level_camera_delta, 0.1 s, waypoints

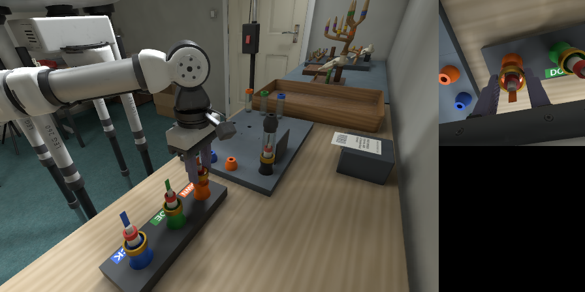R -54 289 355, 0 100 1, -54 0 -84, 36. Camera 387, -2 54 84, 100 4 0

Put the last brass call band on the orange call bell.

R499517500500500500494
